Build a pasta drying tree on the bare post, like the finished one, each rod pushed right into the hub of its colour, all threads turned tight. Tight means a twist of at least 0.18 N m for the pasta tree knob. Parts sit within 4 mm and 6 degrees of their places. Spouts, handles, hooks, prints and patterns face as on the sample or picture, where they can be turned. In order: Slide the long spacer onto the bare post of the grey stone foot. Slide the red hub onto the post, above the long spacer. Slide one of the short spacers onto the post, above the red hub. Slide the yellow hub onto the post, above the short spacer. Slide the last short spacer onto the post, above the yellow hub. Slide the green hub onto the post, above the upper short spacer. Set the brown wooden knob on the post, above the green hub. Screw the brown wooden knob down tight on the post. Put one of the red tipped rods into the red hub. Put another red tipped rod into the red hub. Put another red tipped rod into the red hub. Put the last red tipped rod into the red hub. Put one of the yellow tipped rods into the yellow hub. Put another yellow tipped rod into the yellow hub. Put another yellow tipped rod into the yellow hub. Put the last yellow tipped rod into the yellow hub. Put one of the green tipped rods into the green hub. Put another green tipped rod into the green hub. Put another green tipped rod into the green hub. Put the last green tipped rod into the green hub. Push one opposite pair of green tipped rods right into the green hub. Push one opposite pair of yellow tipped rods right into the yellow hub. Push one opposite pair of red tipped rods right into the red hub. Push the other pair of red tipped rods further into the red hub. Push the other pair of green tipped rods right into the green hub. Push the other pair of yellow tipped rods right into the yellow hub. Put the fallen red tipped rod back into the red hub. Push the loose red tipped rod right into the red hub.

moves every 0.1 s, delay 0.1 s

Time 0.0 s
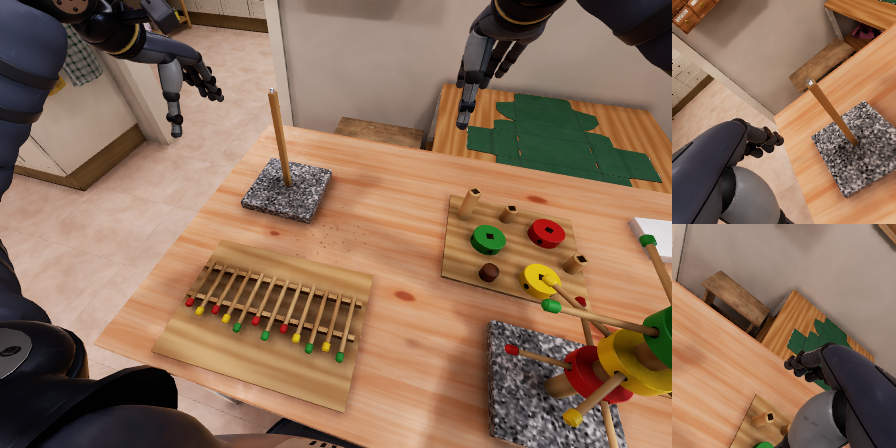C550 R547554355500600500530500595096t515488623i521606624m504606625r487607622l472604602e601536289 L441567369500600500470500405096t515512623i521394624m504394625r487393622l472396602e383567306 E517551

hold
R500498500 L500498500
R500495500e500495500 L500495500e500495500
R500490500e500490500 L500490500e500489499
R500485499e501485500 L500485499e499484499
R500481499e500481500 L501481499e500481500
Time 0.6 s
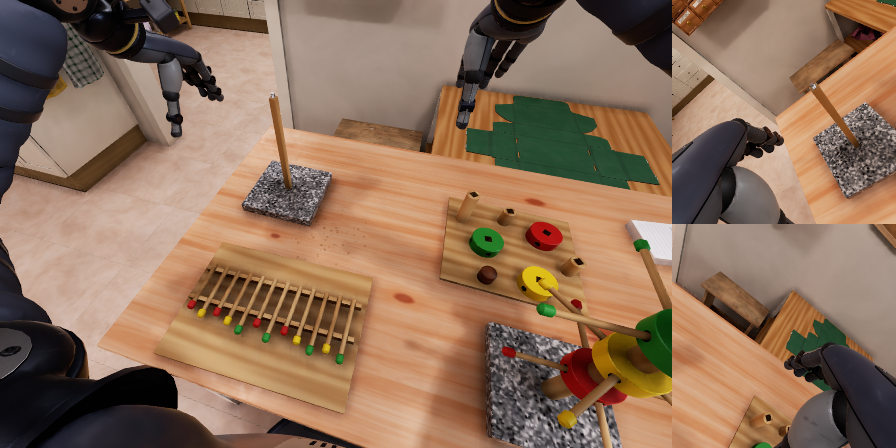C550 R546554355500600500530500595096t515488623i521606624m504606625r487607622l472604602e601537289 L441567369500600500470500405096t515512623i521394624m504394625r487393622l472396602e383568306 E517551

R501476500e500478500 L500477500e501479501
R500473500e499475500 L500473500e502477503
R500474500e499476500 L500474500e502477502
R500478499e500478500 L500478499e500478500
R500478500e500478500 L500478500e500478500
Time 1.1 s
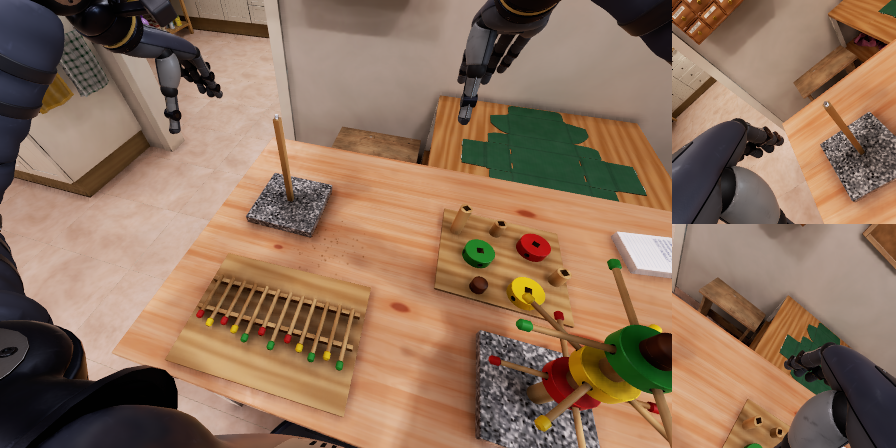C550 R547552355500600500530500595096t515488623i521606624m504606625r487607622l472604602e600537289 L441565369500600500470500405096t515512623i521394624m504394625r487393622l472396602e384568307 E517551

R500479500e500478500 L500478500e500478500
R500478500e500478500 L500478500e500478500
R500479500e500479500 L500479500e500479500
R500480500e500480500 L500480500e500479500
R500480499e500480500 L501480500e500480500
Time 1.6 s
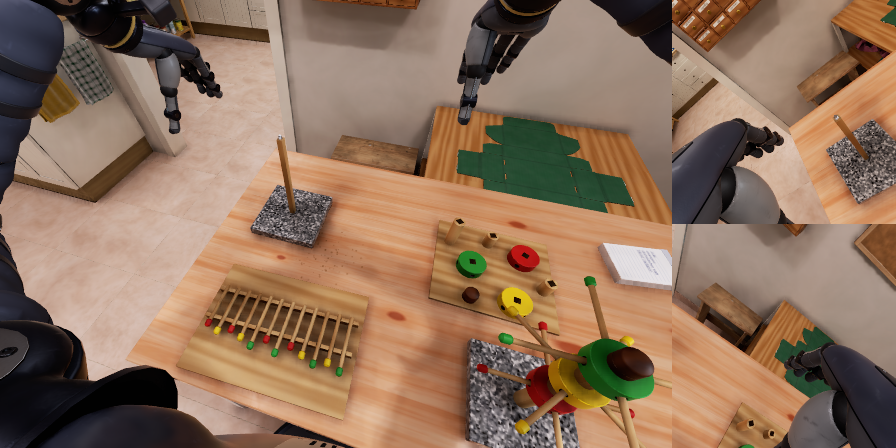C550 R546552355500600500530500595096t515488623i521606624m504606625r487607622l472604602e600535289 L441565369500600500470500405096t515512623i521394624m504394625r487393622l472396602e384566307 E517551

R500479499e500479500 L500479499e500479500
R501480500e500480500 L500480499e500480499
R501479500e500479500 L500479500e500479500
R500479500e500479500 L501479500e500479500
R500478500e500478500 L500478500e500479500
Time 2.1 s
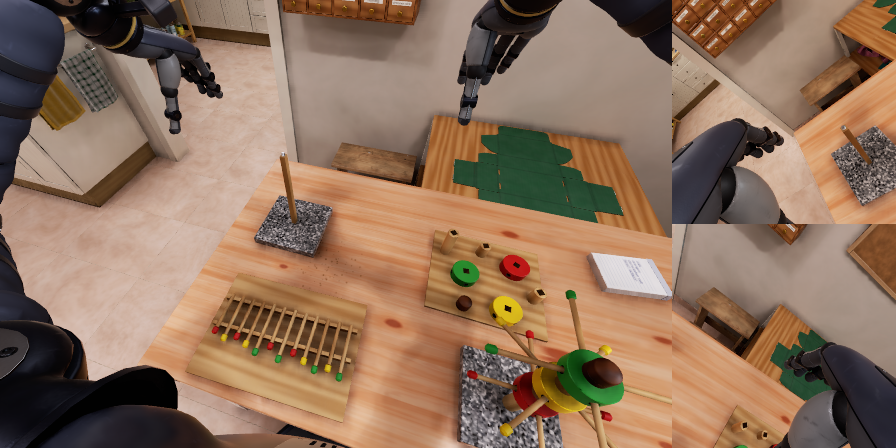C550 R547552355500600500530500595096t515488623i521606624m504606625r487607622l472604602e600537289 L441565369500600500470500405096t515512623i521394624m504394625r487393622l472396602e384568307 E517551

R500479500e500479500 L500479500e500478500
R500480500e500480500 L500480500e499479499
R500480500e500480500 L500479499e500480500
R500479500e500479500 L500479499e500480500
R500481499e501481500 L500482500e499480499
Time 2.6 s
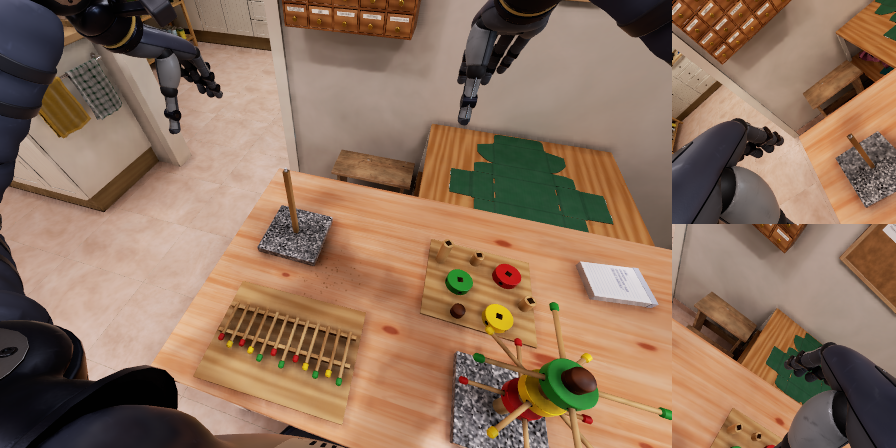C550 R547552355500600500530500595096t515488623i521606624m504606625r487607622l472604602e600537289 L441565369500600500470500405096t515512623i521394624m504394625r487393622l472396602e384567307 E517551

R500486499e502484500 L500486500e497481496
R500491500e501489500 L500491500e498487497
hold
hold
hold
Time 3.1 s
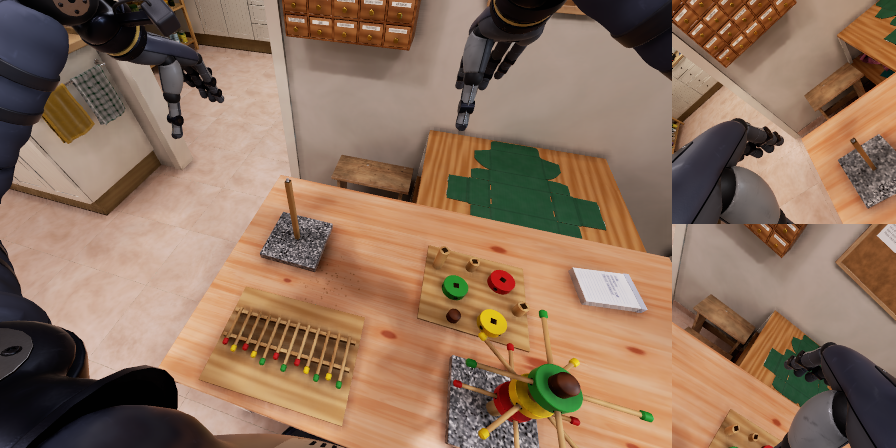C550 R546554355500600500530500595096t515488623i521606624m504606625r487607622l472604602e601537289 L441567369500600500470500405096t515512623i521394624m504394625r487393622l472396602e383567306 E517551

B501500505
B504500516
B507500529
L498500501 B509500540
R497500502 B511501550
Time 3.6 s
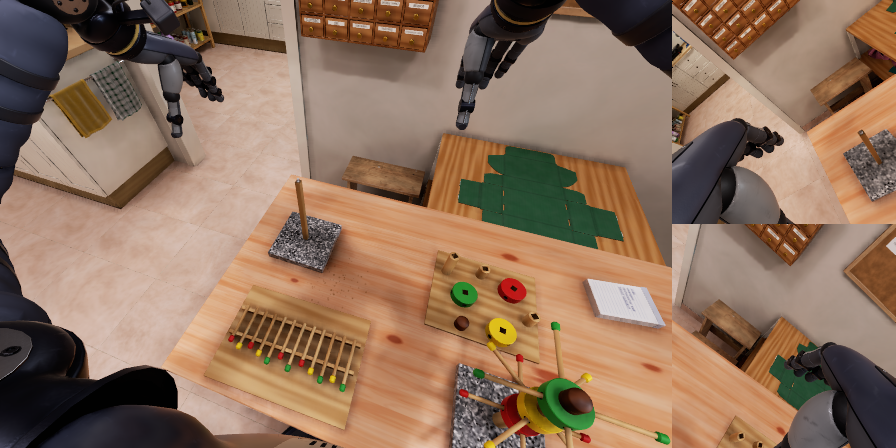C550 R546554355500600500530500595096t515488623i521606624m504606625r487607622l472604602e601537287 L441566370500600500470500405096t515512623i521394624m504394625r487393622l472396602e384567308 E517551

L498500500 B514501559
L498500499 B516501565
B517501570
R500500500 B517501574
B518501576
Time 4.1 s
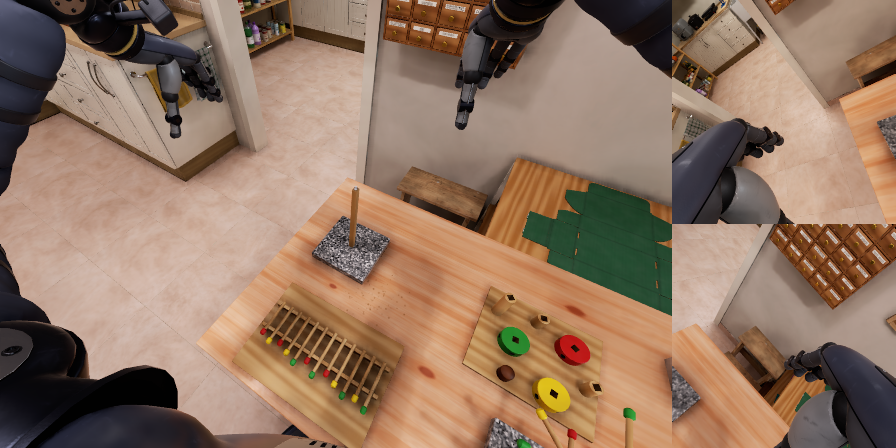C550 R546554355500600500530500595096t515488623i521606624m504606625r487607622l472604602e602536285 L440567369500600500470500405096t515512623i521394624m504394625r487393622l472396602e385567308 E517551

B518501576
B517501574
B516501569
R500499499 B515501563
B513501555
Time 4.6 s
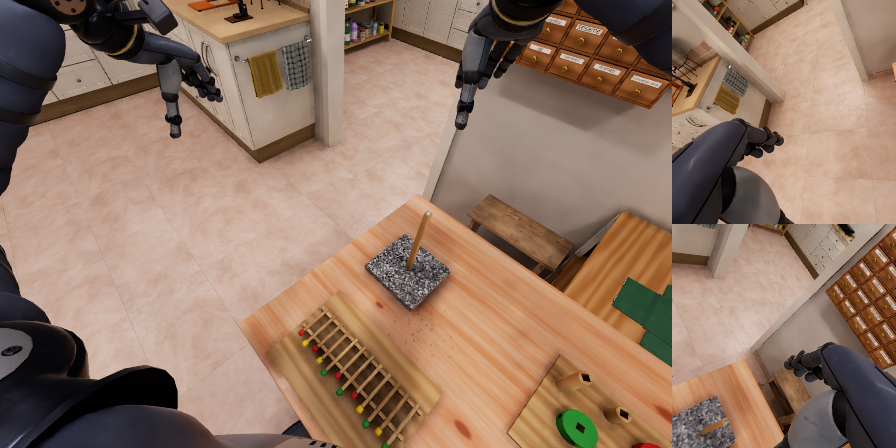C550 R546554355500600500530500595096t515488623i521606624m504606625r487607622l472604602e602536285 L440567369500600500470500405096t515512623i521394624m504394625r487393622l472396602e385567308 E517551

B511501546
L501499499 B508501535
R502499498 B506501524
L502499499 B503500512
L503499499
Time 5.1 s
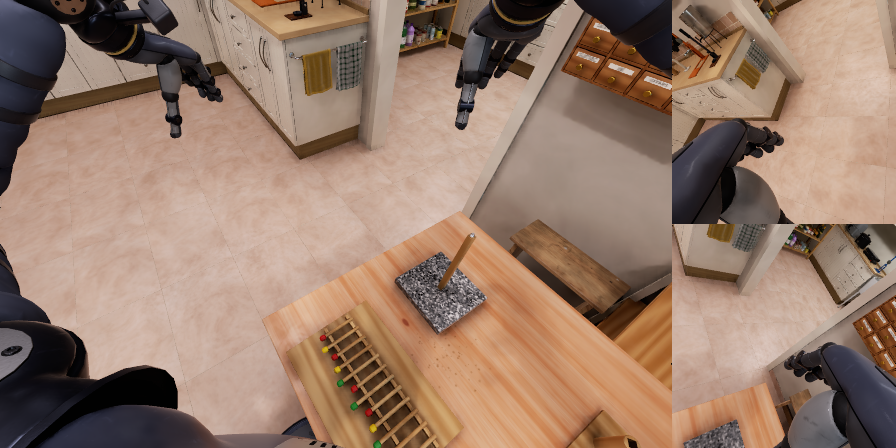C550 R546554355500600500530500595096t515488623i521606624m504606625r487607622l472604602e601536288 L440567369500600500470500405096t515512623i521394624m504394625r487393622l472396602e383567306 E517551

R502500499
hold
hold
hold
E497500
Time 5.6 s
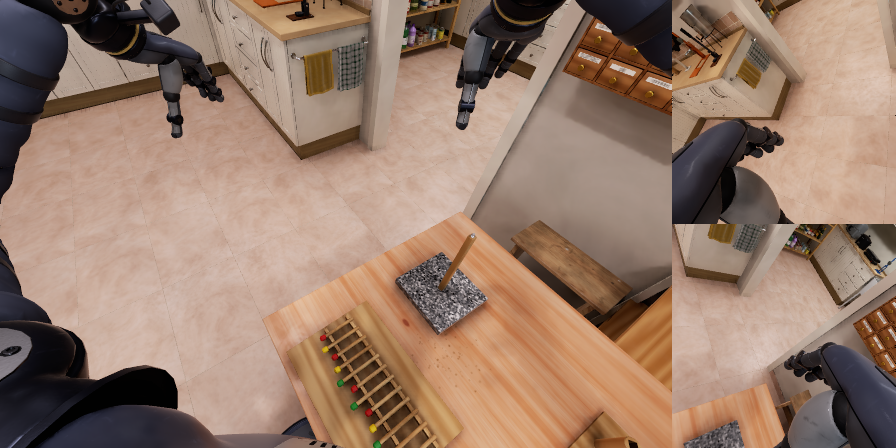C550 R546554355500600500530500595096t515488623i521606624m504606625r487607622l472604602e601536289 L441567369500600500470500405096t515512623i521394624m504394625r487393622l472396602e383567306 E517551

E480501
E451502
E417504
E389505
E372506
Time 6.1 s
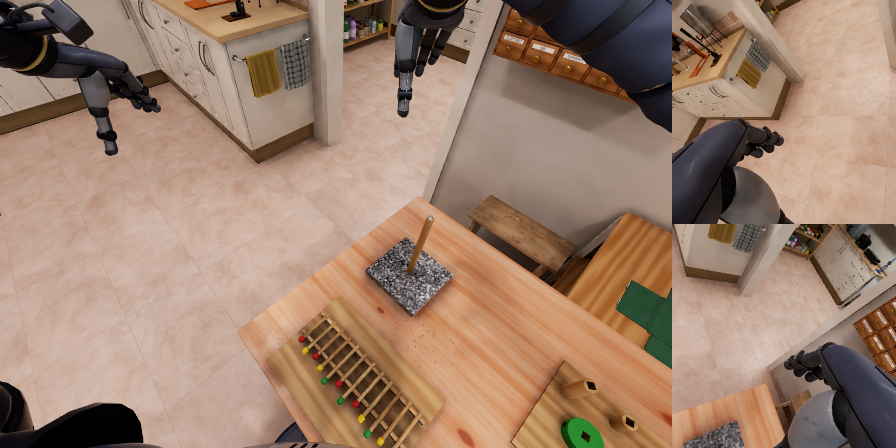C551 R517554363500600500507500600096t515488623i521606624m504606625r487607622l472604602e585536311 L411566352500600500493500400096t515512623i521394624m504394625r487393622l472396602e370567278 E504552

E369506
E382505
E409504
E445502
hold
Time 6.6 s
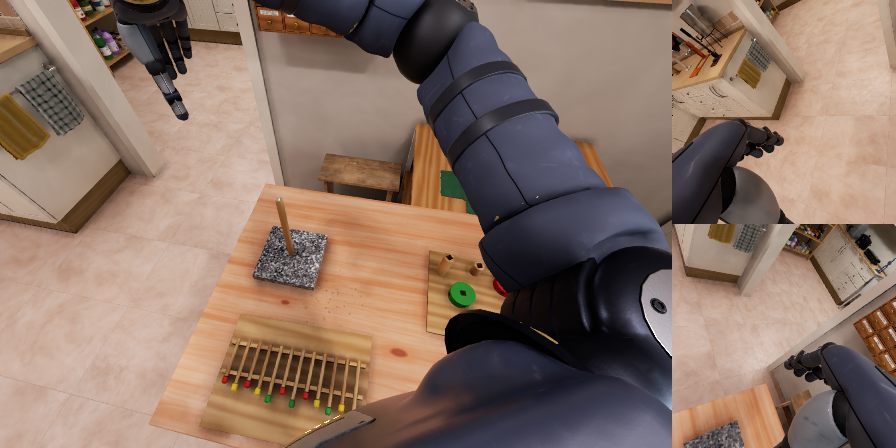C553 R442554352500600500450500587096t515488623i521606624m504606625r487607622l472604602e528536346 L360566284500600500550500413096t515512623i521394624m504394625r487393622l472396602e367566199 E470553

hold
hold
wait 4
Rr500499500
Ri501500500m501500500r500480501l501492504
Ri502500500m502500500r501448487l503463506
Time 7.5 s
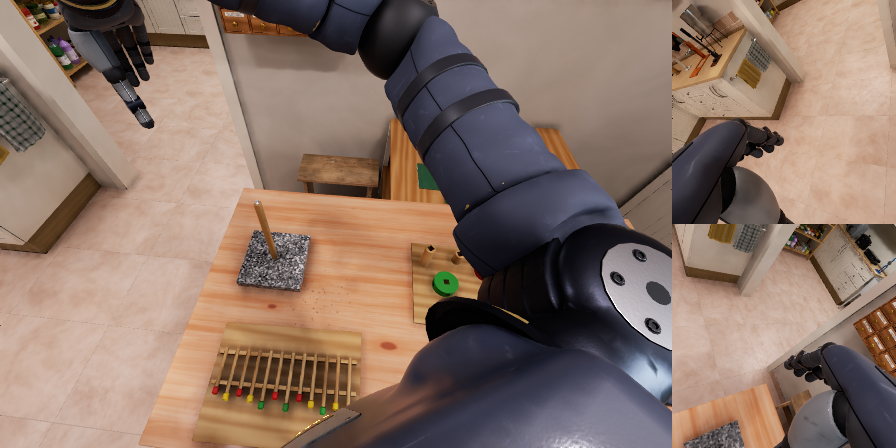C553 R432553346500600500442500582096t515488623i521606624m504606625r487606622l472604602e518536349 L356566271500600500558500418096t515512623i521394624m504394625r487393622l472396602e371566187 E465553

Ri502500500r502438457l507439486
Rr502458447l506447460
Rr502486461l505474456
Rr501499487l501496474
Rr500500498l500500491
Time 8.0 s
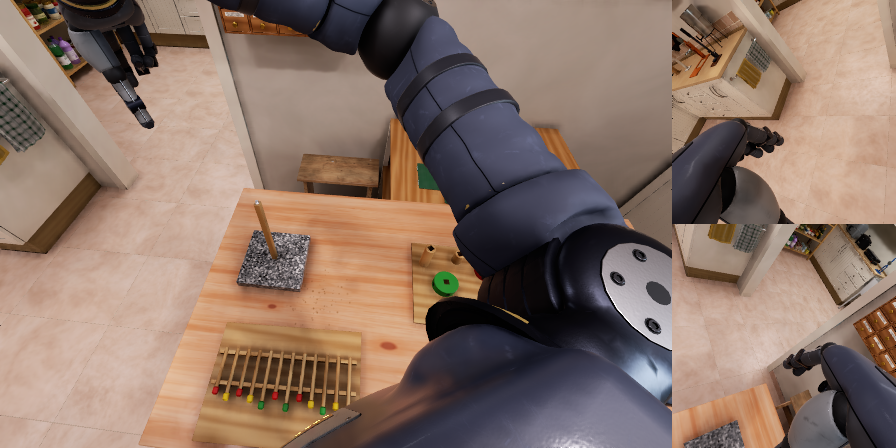C553 R432553346500600500442500582096t515488623i523606624m506606625r490540571l479538572e518536349 L356566271500600500558500418096t515512623i521394624m504394625r487393622l472396602e371566187 E465553

R501501500t500504501i500493501m500496500r500500497l500500495
R508509500501504501500t500512501i500485501m500488500
R515519501502509501500i501486501m500488500
R523532502504516502500t500513500i501489500m500488500e520503506
R528541502506522504500t500512500i500489500m500488500e522492504
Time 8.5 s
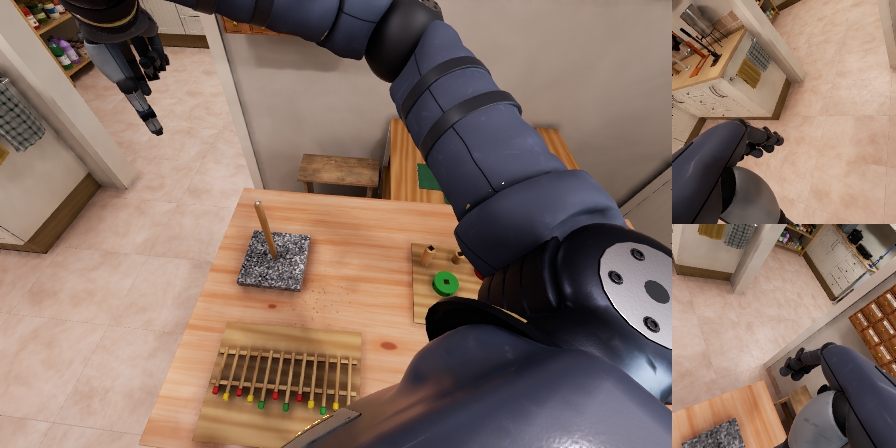C553 R434556346499600501446499584085t515496624i523594626m506598625r490540566l479539560e520538350 L356566271500600500558500418096t515512623i521394624m504394625r487393622l472396602e371566187 E465553

R531544501507525504500t500513500i500489500m500488500e519487502
R531544501506525504500t500513500i500489500m501488500e510487499
R530542501506526504500t500510500i500495500m501490500e504487498
R529541502506526504500t500503500i500496500m500495500e496486496
R529539502506525505500t500502500m500497500e491488495
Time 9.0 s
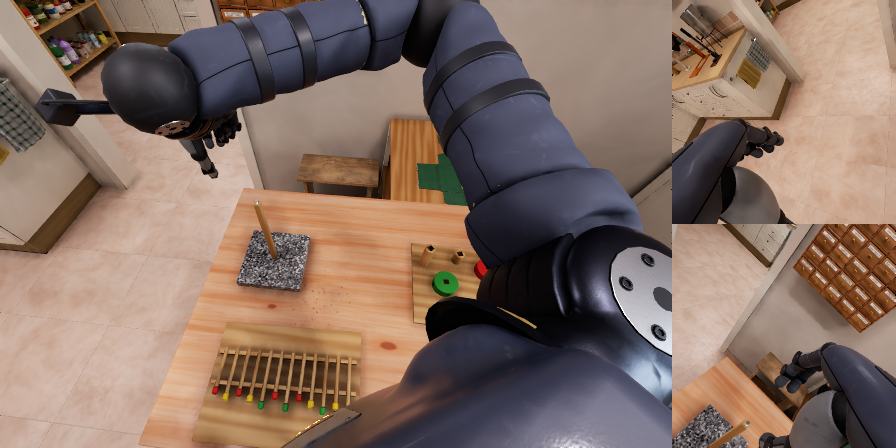C553 R451581347495599515491484598046t515516624i524577626m507578625r490540566l479539560e528532351 L356566271500600500558500418096t515512623i521394624m504394625r487393622l472396602e371566187 E465553

R530537502506525505500i500497500l500500499e487489494
R531536502506526505500t500509499i499494499m500495499r500501498l500501498e483491493
R531535502506526504500t500502500i500499500m500498500r500501500l500500499e481493493
R531533502506526504500i500502500m500501500e481497494
R531532502505526505500t500497500m500502500r500500501l500500501e487509499
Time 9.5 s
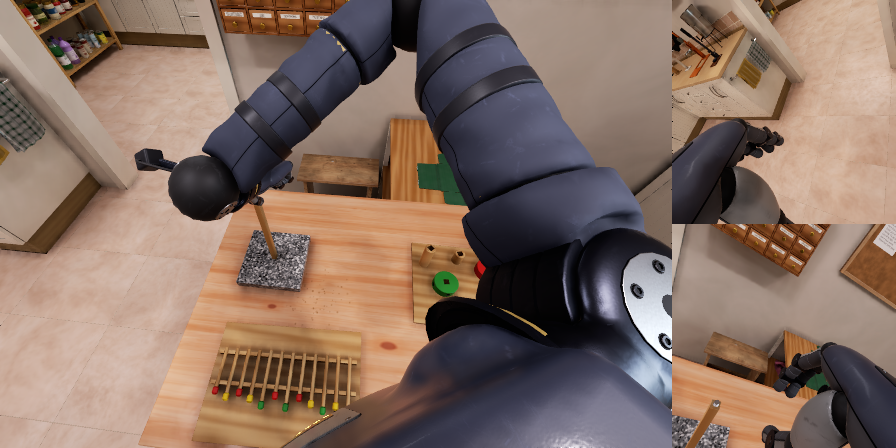C553 R468602349497596529539474588035t515522624i523572625m506573625r490540565l478539559e521527347 L356566271500600500558500418096t515512623i521394624m504394625r487393622l472396602e371566187 E465553

R532532502505526505500t500498500m500501500e491515502
R534531503506526505500e493516502
R534530503506526504500e499520505
R535529503505526504500e508525508
R536528504505526505500e515525509
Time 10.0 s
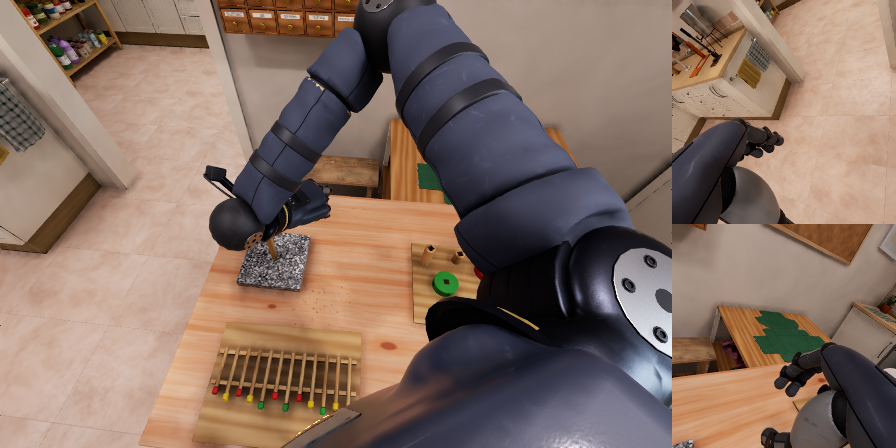C553 R485618350504592538575472560041t515519624i524575625m506575625r490541566l478539560e517535348 L356566271500600500558500418096t515512623i521394624m504394625r487393622l472396602e371566187 E465553

R538527504505525504500
R540526504505525504500
R541525504505526504500
R543524504505526503500
R545523505505526503500e537519505
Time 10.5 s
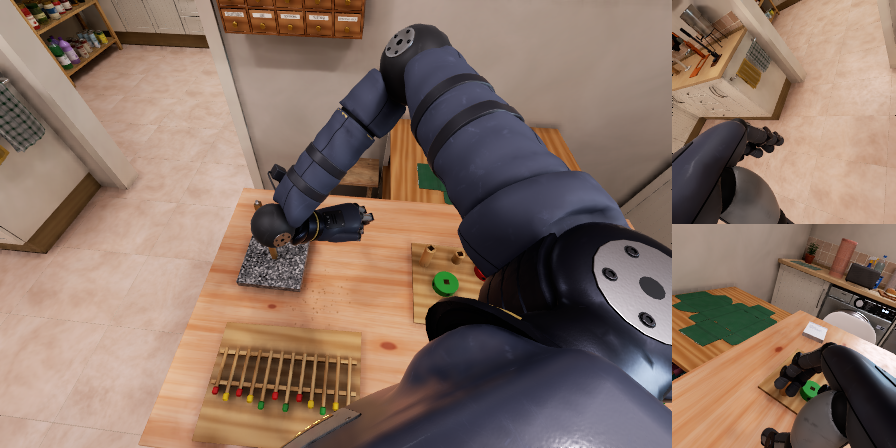C553 R509634353518589542597476509041t515519624i524575625m506575625r490541566l478539560e528548352 L356566271500600500558500418096t515512623i521394624m504394625r487393622l472396602e371566187 E465553

R546521505505526503500e540518503
R547519506505525502500e540512501
R547518506505525502500e537508499
R547517505506526502500e540509496 Le500499499
R545516506506526503500e545512493
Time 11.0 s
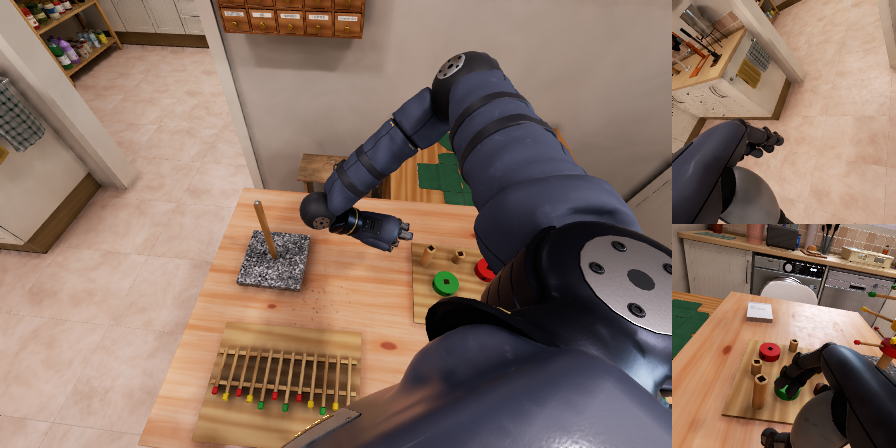C553 R535645355535586538590482459041t515519624i524575625m506575625r490541566l478539560e548555353 L356565271500600500558500418096t515512623i521394624m504394625r487393622l472396602e371566187 E465553

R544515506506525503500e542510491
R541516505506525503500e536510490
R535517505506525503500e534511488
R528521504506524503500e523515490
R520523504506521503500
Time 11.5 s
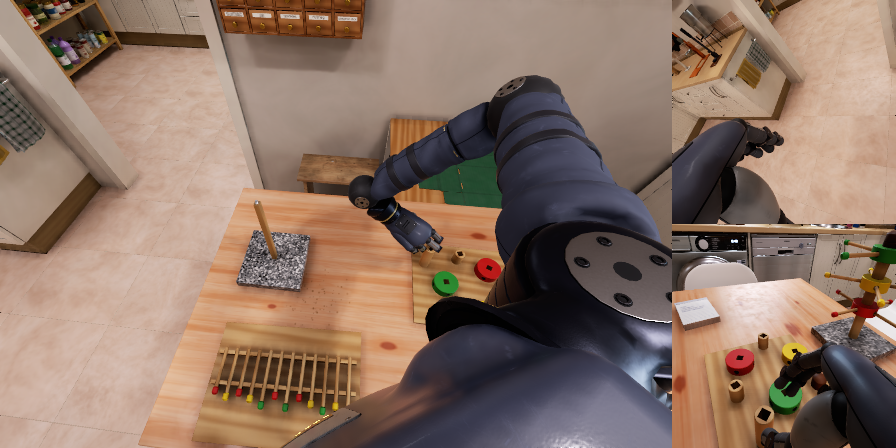C553 R558655358547584527560493420041t515519624i524575625m506575625r490541566l478539560e569562348 L356566271500600500558500418096t515512623i521394624m504394625r487393622l472396602e371566187 E465553

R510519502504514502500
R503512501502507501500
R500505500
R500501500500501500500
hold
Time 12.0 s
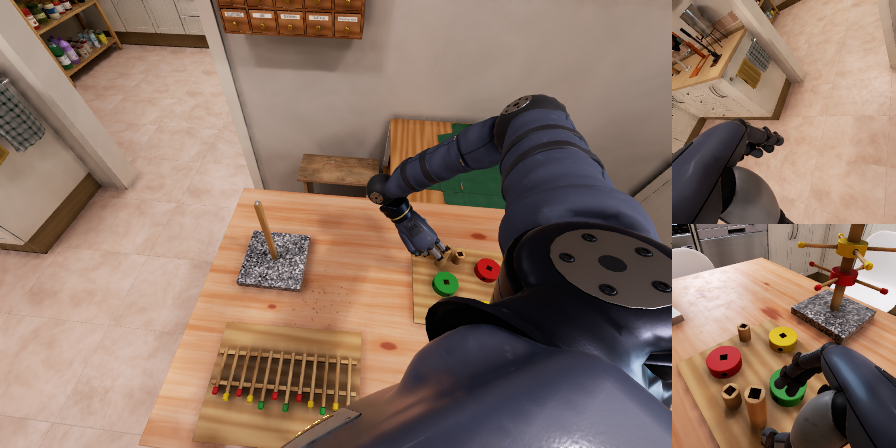C553 R564663359550584521539500408041t515519624i524575625m506575625r490541566l478539560e572567346 L356566271500600500558500418096t515512623i521394624m504394625r487393622l472396602e371566187 E465553

hold
R506499495500500502500
R514498491500500503500
R523496496500499501500
R527496503500499499500e519499491
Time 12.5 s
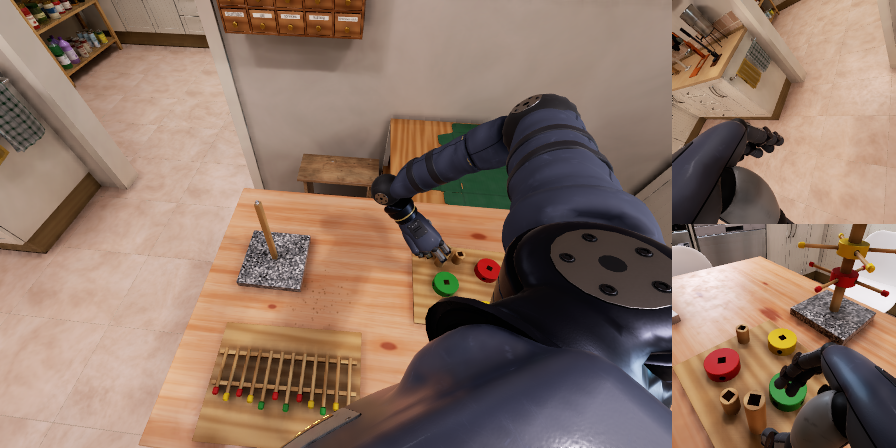C553 R567663357549585521539500408041t515519624i524575625m506575625r490541566l478539560e576565345 L356566271500600500558500418096t515512623i521394624m504394625r487393622l472396602e371566187 E465553

R519500505e511504494
R508504503500500499500
R501504502
hold
hold
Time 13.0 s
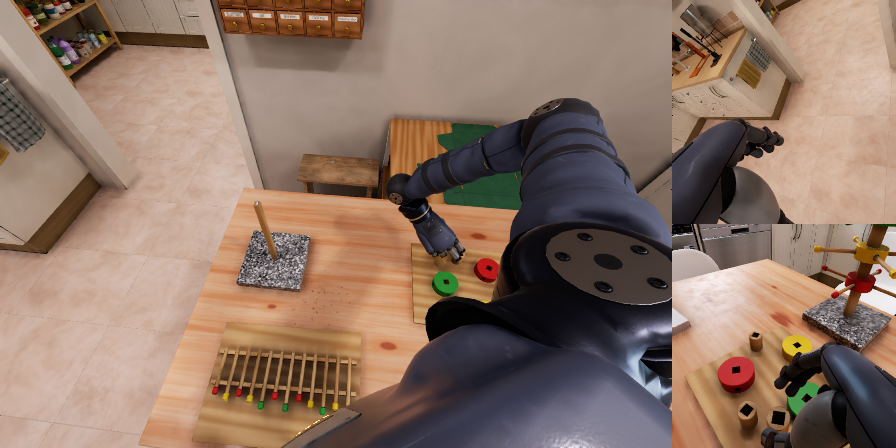C553 R575663358550584521540500408041t515519624i524575625m506575625r490541566l478539560e581566343 L356566271500600500558500418096t515512623i521394624m504394625r487393622l472396602e371566187 E465553

hold
R500503500
R500507500
R500511500
R501514500
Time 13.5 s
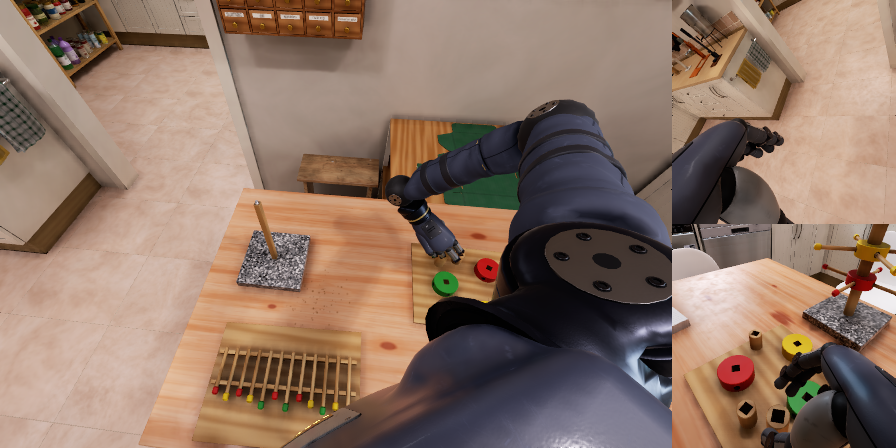C553 R575665358550584522540500408041t515519624i524575625m506575625r490541566l478539560e580567343 L356566271500600500558500418096t515512623i521394624m504394625r487393622l472396602e371566187 E465553

R501514499
R500513500
R500510500
R500507500
R500503500
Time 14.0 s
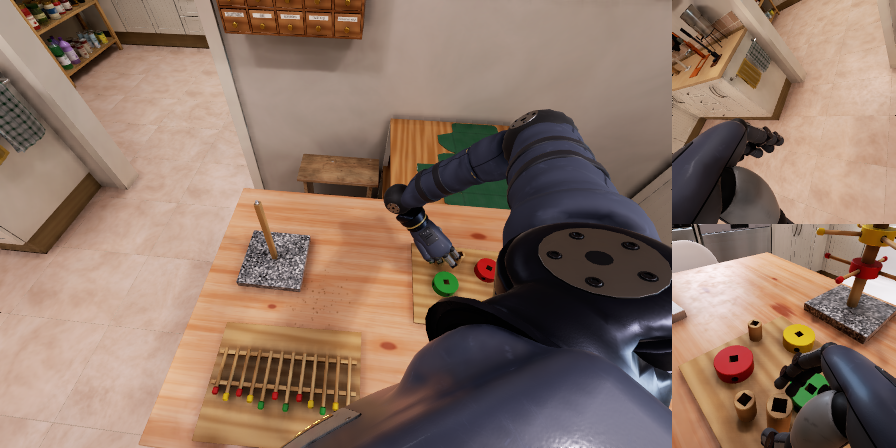C553 R575672358550584521540500408041t515519624i524575625m506575625r490541566l478539560e576571344 L356566271500600500558500418096t515512623i521394624m504394625r487393622l472396602e371566187 E465553

hold
hold
hold
Rt500504500i500496500m500496500
Rt500505500i500495500m500495500
Ri500495500m500495500
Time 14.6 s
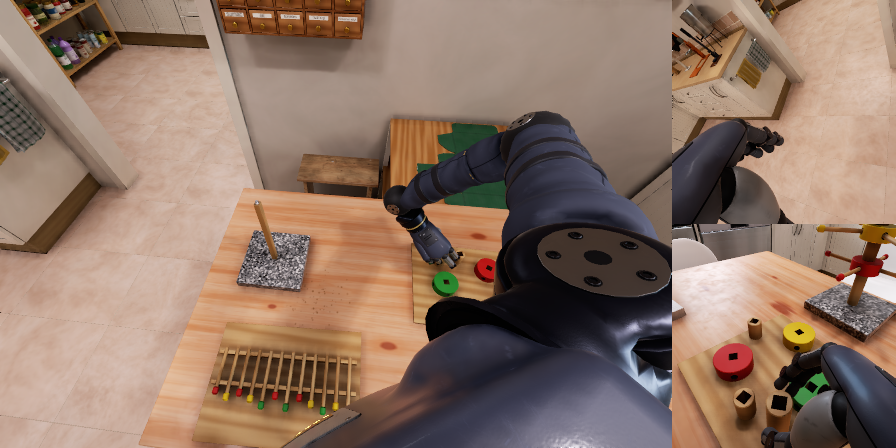C553 R575673358550584522540500408037t515521624i524573625m506573625r490541566l478539560e576571344 L356566271500600500558500418096t515512623i521394624m504394625r487393622l472396602e371566187 E465553

Rt500504500i500495500m500495500
Rt500503500i500495500m500495500
Rt500503500i500495500m500495500
Rt500503500i500495500m500495500
Rt500499500i500495500m500499500
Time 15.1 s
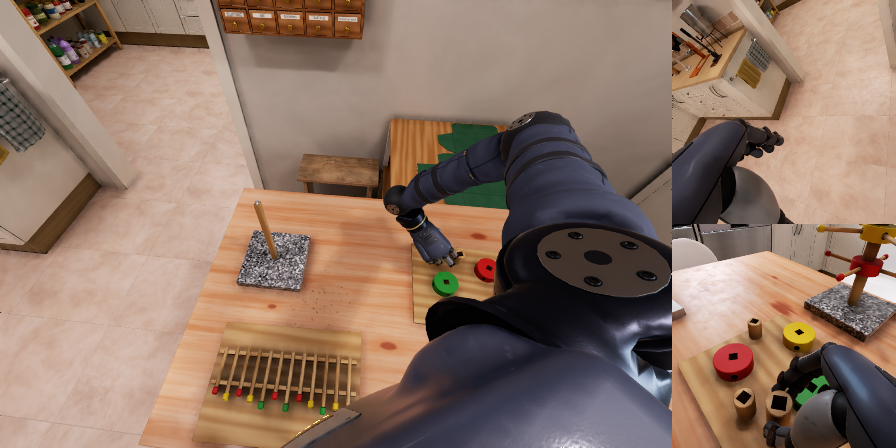C553 R575673358550584522540500408025t515526624i524565626m506566625r490541566l478539560e576571344 L356566271500600500558500418096t515512623i521394624m504394625r487393622l472396602e371566187 E465553

Ri500494500m500501500
Rt500505499i500498499m500498499
Rt501514497i499497498m500494498r500500498l501500498
Rt501516497i499496498m500493498r500500497
Rt501511498i499496499m500495499l501501497
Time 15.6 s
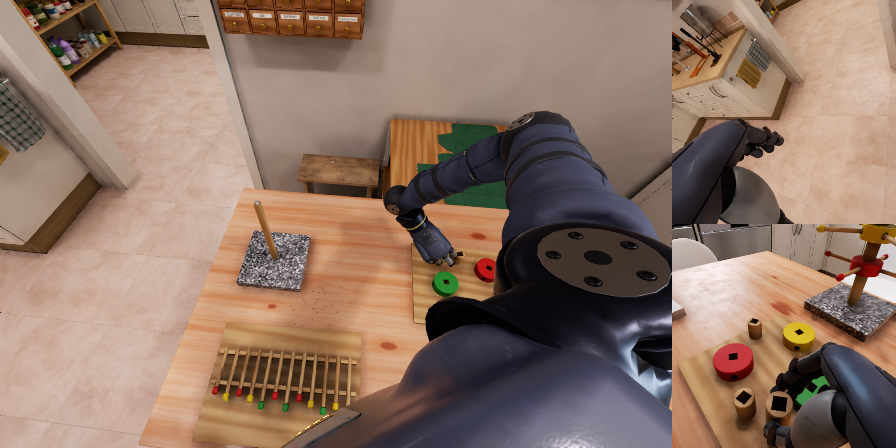C553 R575673358550584522540500408022t515526624i524563625m507564625r490541566l478539559e576571344 L356566271500600500558500418096t515512623i521394624m504394625r487393622l472396602e371566187 E465553

Rt501511497i499494498m499494498r500500497
Rr500500497l501500498
Rt501511497i499493498m499493497r500500497l500500498
Rt501512497r500500497l500500498
Rt501513497l500500498
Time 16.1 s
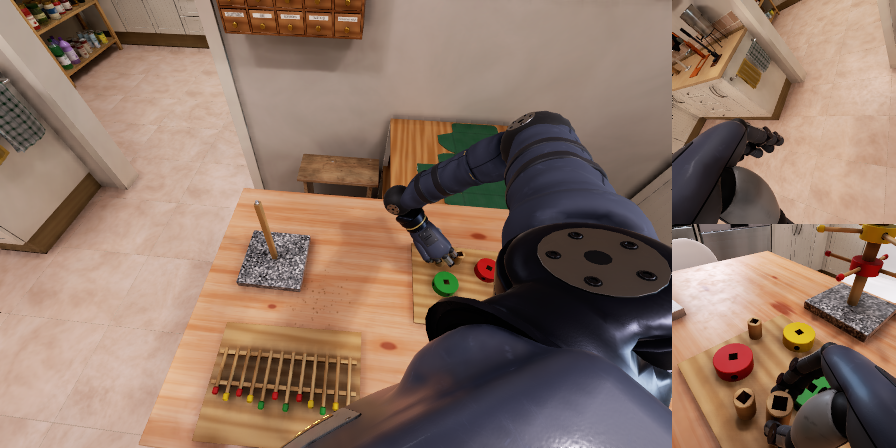C553 R575673358550584521540500408021t515527624i524563625m506564625r490540561l479540555e576571344 L356566271500600500558500418096t515512623i521394624m504394625r487393622l472396602e371566187 E465553

R500496500r500501497l500501498
R500491500l500501498
R500487500t501514497i499493498l500501498
R500484499t501514496r499501498
R500487500m500493497l500501499
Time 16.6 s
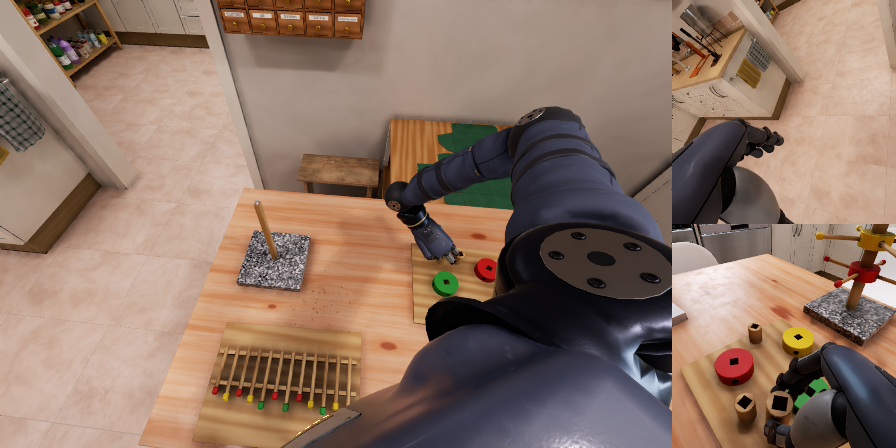C553 R575668358550584522540500408021t515527624i524563625m506564625r490541557l479541552e578569343 L356566271500600500558500418096t515512623i521394624m504394625r487393622l472396602e371566187 E465553

R500492500t501515496r499501499
R500496500
Ri499492498r500501500
Rt501516496
Rm500492497
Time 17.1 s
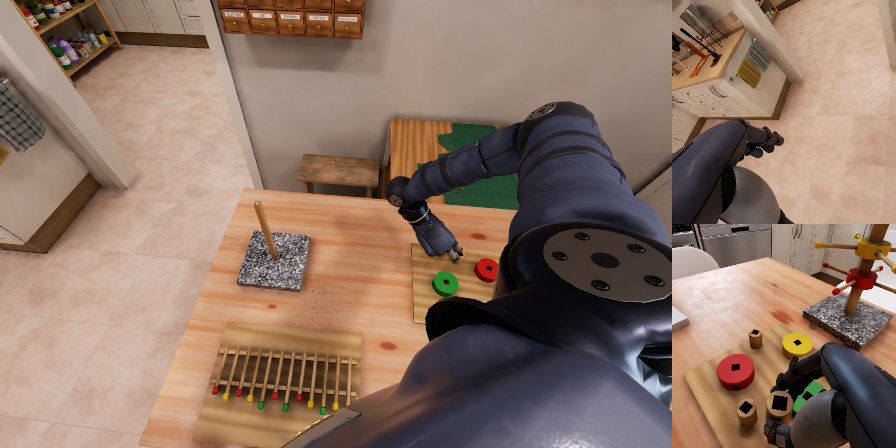C553 R575665358550584522540500408021t515527624i524563625m506564625r490542556l478542551e580567343 L356566271500600500558500418096t515512623i521394624m504394625r487393622l472396602e371566187 E465553

R499499499i498492497
R491492497500502504500
R481486495499505510500
R469488491498508517500
R460494488498510523500
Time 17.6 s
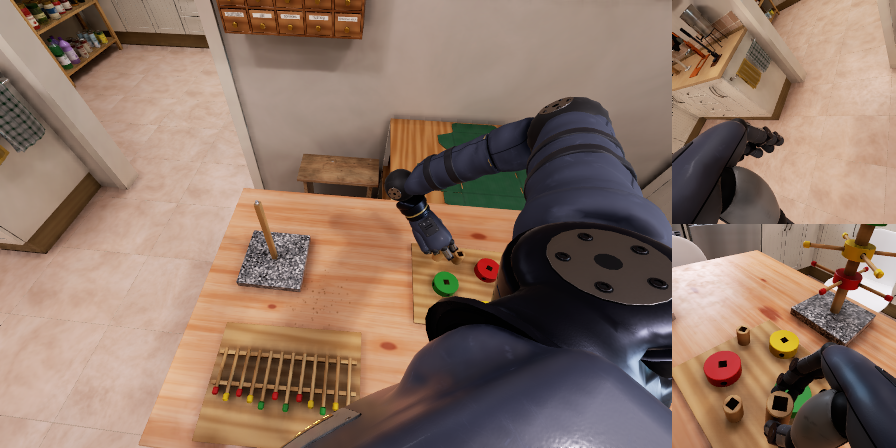C553 R571662357544588519536502407021t515527624i523563625m506564625r490543556l478542551e583565342 L356566271500600500558500418096t515512623i521394624m504394625r487393622l472396602e371566187 E465553

R456499489498511525500
R454503491498511525500
R453504493499512525500
R451503495500513525500e503500498
R451500498501514524500e503499498
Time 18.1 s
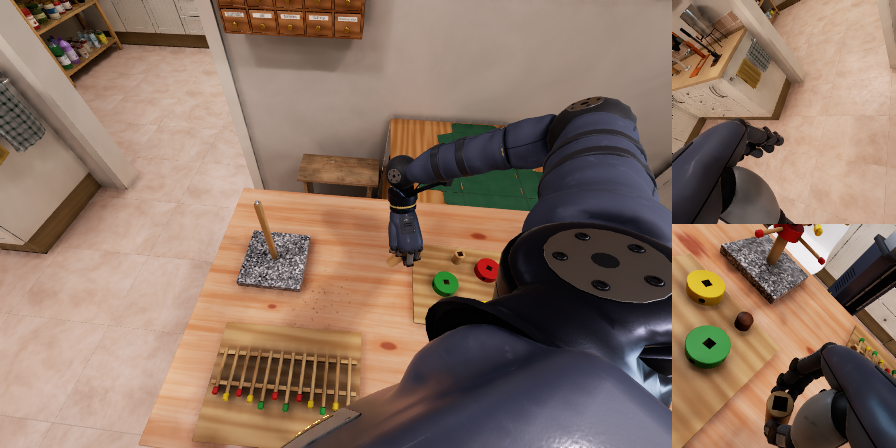C553 R545662351505599512513511401021t515527624i523563625m506564625r490543556l478542551e588563339 L356566271500600500558500418096t515512623i521394624m504394625r487393622l472396602e371566187 E465553

R451496501501515524500
R451493504501516523500
R452490508502516523500
R453487511502517522500
R455484514502518521500
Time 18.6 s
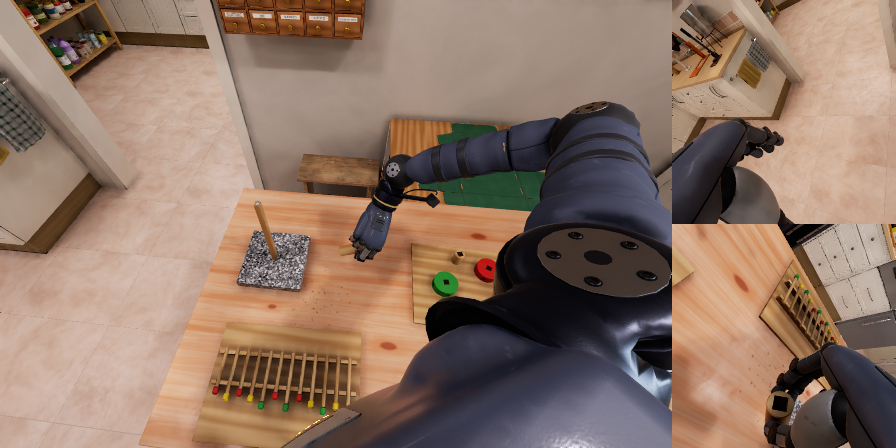C553 R517659353467592519479512403021t515527624i523563625m506564625r490543556l478542551e589564338 L356566271500600500558500418096t515512623i521394624m504394625r487393622l472396602e371566187 E465553

R458481517503518521500
R461478521503519520500
R464476524502521519500
R467474526501522518500
R471473529501522517500
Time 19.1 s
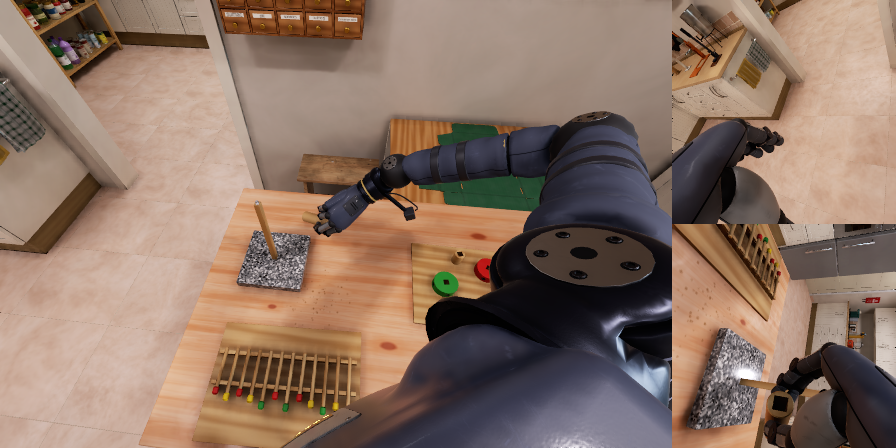C553 R492646366445572541440500420021t515527624i523563625m506563625r490543556l478542551e590567337 L356566271500600500558500418096t515512623i521394624m504394625r487393622l472396602e371566187 E465553

R475473532501522516500
R479474533499523515500
R483474534497524513500
R488476535496525512500
R491479536495525511500
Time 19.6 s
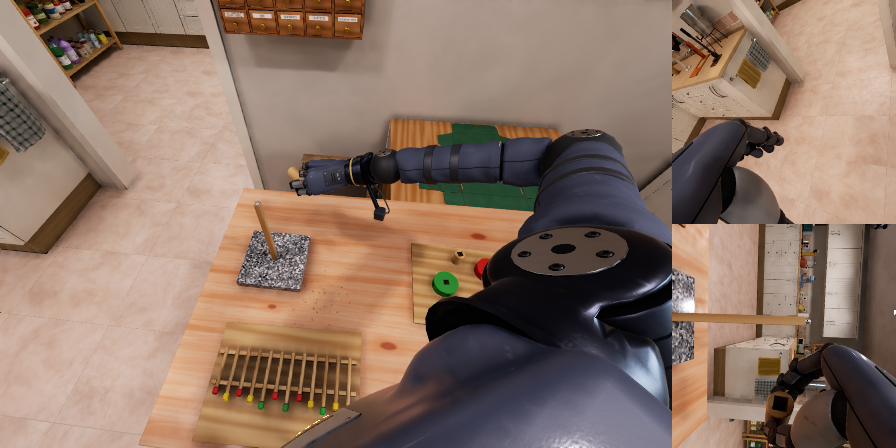C553 R480630385450559563415478453021t515527624i523563625m506563625r490543556l478542551e589573335 L356566271500600500558500418096t515512623i521394624m504394625r487393622l472396602e371566187 E465553

R495483535492524510500
R497485533489524509500
R498489529487523507500
R498492525485522505500
R498496519482519504500
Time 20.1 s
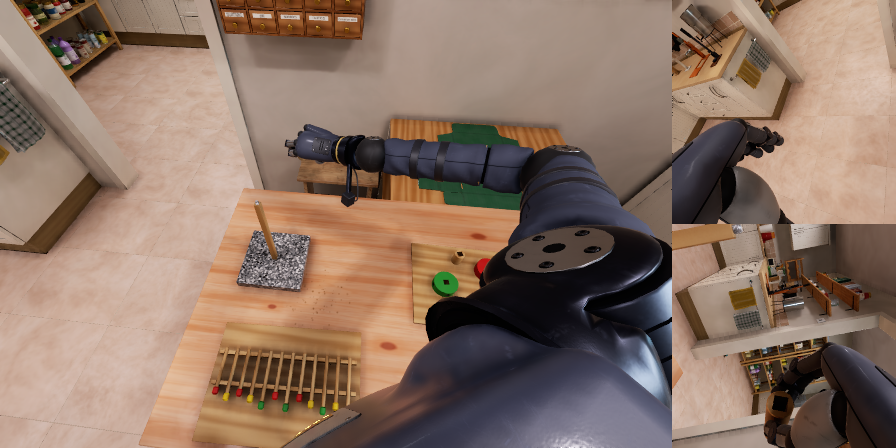C553 R479623403471566569409460500021t515527624i523563625m506563625r490543556l478542551e585580335 L356566271500600500558500418096t515512623i521394624m504394625r487393622l472396602e371566187 E465553

R497499513480517503500
R494500506478514502500e484490513
R491501499476511501500
R488500492474507500500
R485498486474503500500
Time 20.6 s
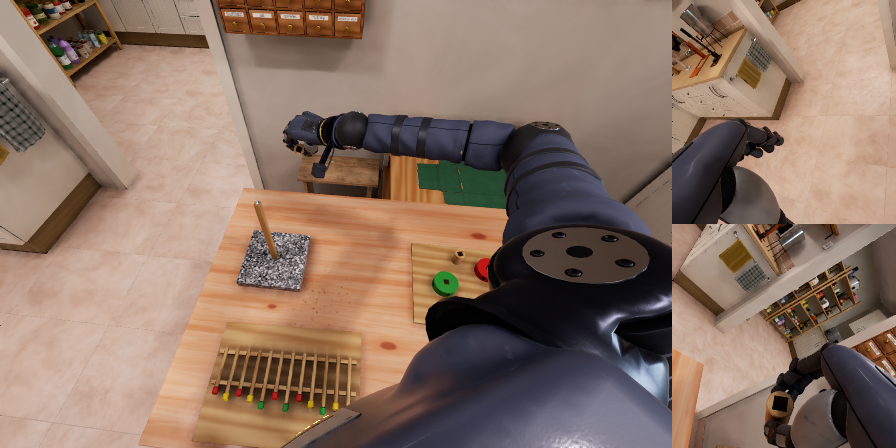C553 R476623406484589542416465541021t515527624i523563625m506563625r490543556l478542551e577575342 L356566271500600500558500418096t515512623i521394624m504394625r487393622l472396602e371566187 E465553

R481494480474500500500
R479491475473497500500
R477486471474494501500
R476481468474492501500
R476475465475489502500
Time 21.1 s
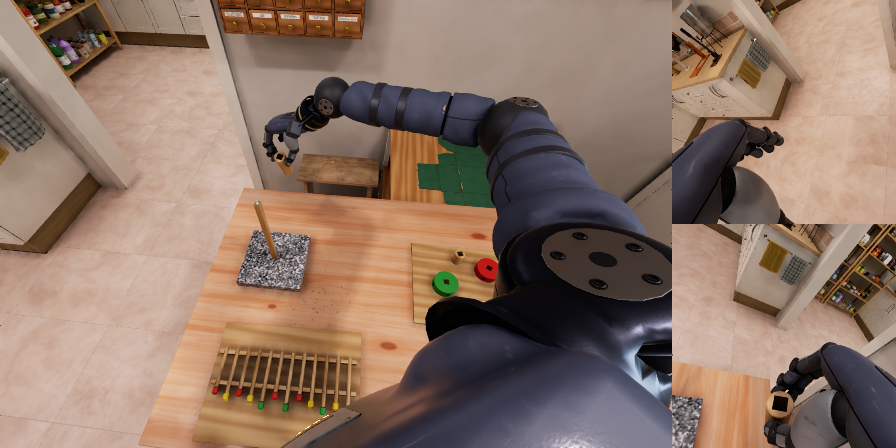C553 R465619391483598494413488549021t515527624i523563625m506563625r490543556l478542551e567568348 L356566271500600500558500418096t515512623i521394624m504394625r487393622l472396602e371566187 E465553

R477470465476487503500
R483471468479487503500
R489474473484489503500
R494482481490492502500
R498490490494495501500
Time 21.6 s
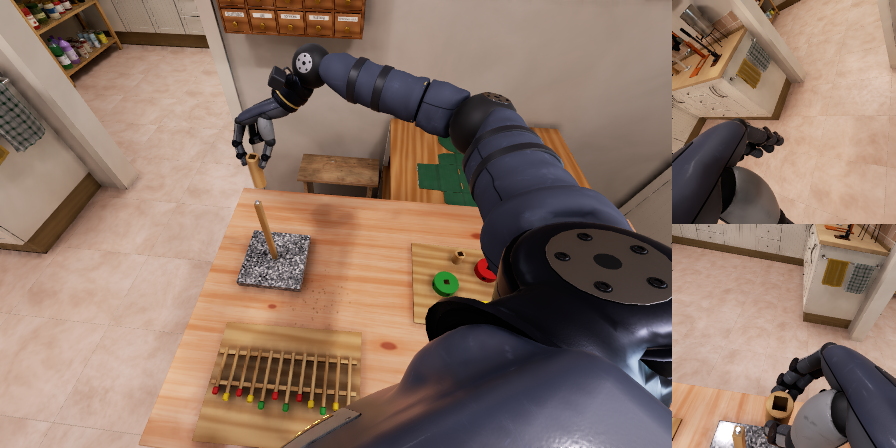C553 R456604373485588455405499531021t515527624i523563625m506563625r490543556l478542551e556568351 L356566271500600500558500418096t515512623i521394624m504394625r487393622l472396602e371566187 E465553

R500497496497498501500
hold
R501500500t500517495i499493498
hold
R500500499
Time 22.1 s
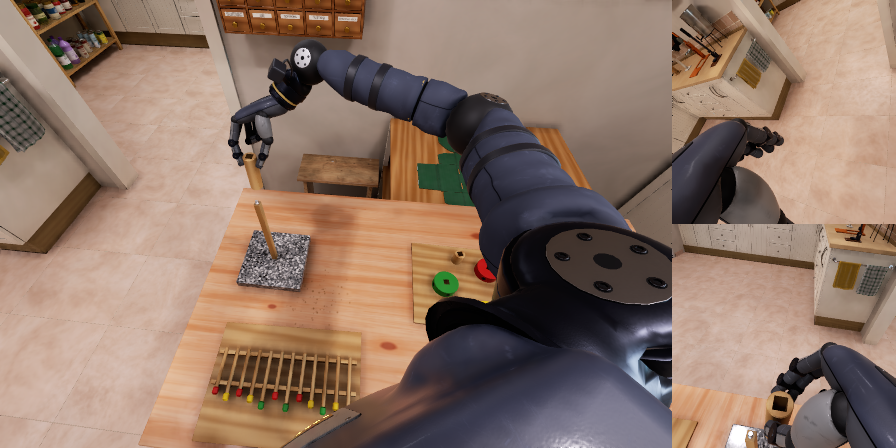C553 R455603371485586451404499528021t515527624i523563625m506564625r490543556l478542551e555568351 L356566271500600500558500418096t515512623i521394624m504394625r487393622l472396602e371566187 E465553

R500501495
R500501490
R500501485501500499500
R501502482
R501502485501500499500
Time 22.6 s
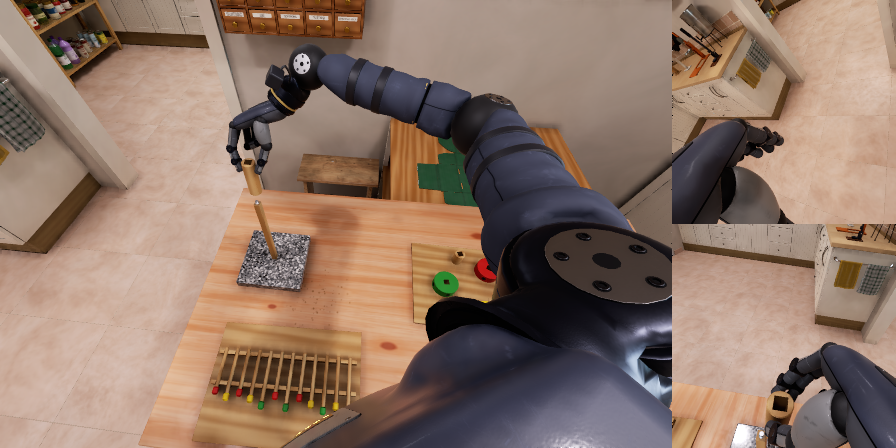C553 R455603366486587452404500528021t514527624i523563625m506564625r490543556l478542551e557569350 L356566271500600500558500418096t515512623i521394624m504394625r487393622l472396602e371566187 E465553

R501501490
R500500495e503496500
hold
hold
R500500500
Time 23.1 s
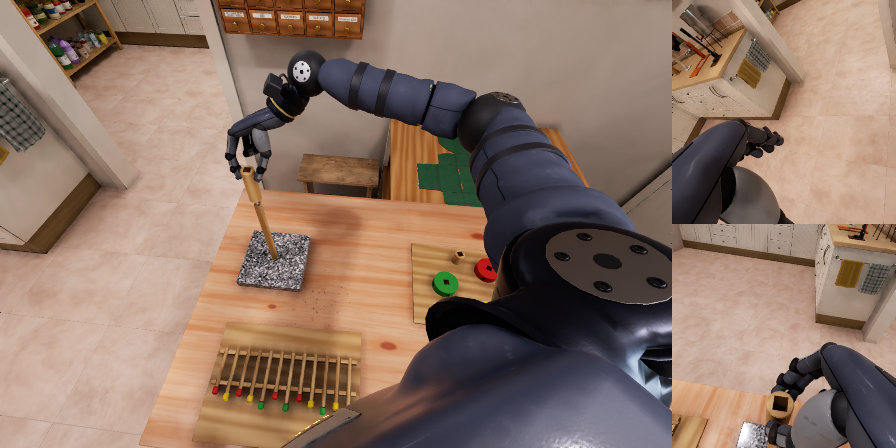C553 R456604362486587453404500528021t514527624i523563625m506564625r490543556l478542551e559568350 L356566271500600500558500418096t515512623i521394624m504394625r487393622l472396602e371566187 E465553

hold
R500502500
R500504500t502517495
R500507500500501500500
R500509500
R500509499
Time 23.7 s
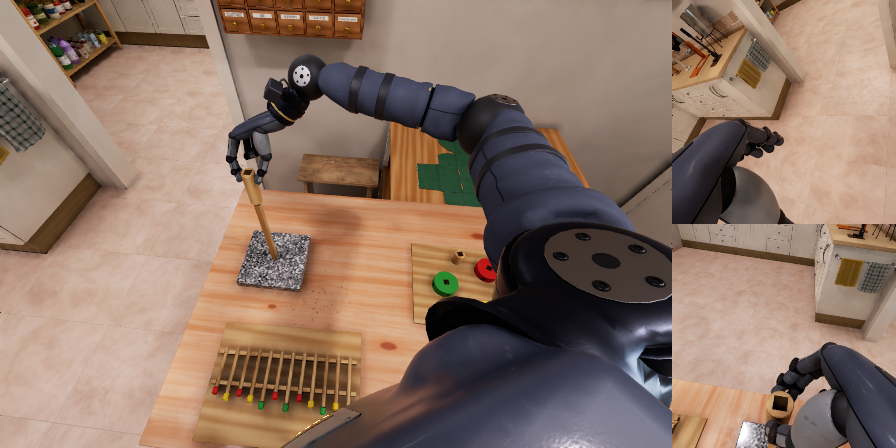C553 R455606362486587453404500529021t515527624i523563625m506564625r490543556l478542551e559569350 L356566271500600500558500418096t515512623i521394624m504394625r487393622l472396602e371566187 E465553

R500508499
R500506500501500499500
R500504500
R500501500500500500500
hold
